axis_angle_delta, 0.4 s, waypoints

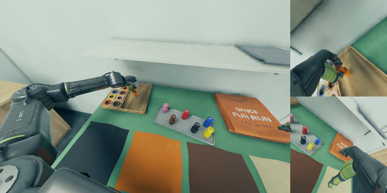R 343 -359 223, 0 0 -100, 100 0 0, 96, tips 15 -12 123, 21 106 124, 4 106 125, -13 107 122, -28 104 102. L 591 269 99, 27 -1 -96, -96 1 -27, 20, tips 15 -28 124, 23 -62 125, 6 -64 125, -10 -43 56, -22 -42 51. Base. Head 18 42. Camera 100 26 512, 71 23 -67, 31 -95 0

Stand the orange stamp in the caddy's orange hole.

right position: 0.0 0.0 0.0
left position: 3.8 6.3 -0.1; rotation: 0.02 0.15 0.99 6.0; gripper: 0.5; thumb: 0.1 -1.4 -0.4; index: -0.1 0.5 -0.2; middle: 0.0 0.7 -0.3; ring: 0.0 0.0 0.0; little: 0.0 0.0 0.0
base: 0.0 0.0 0.0
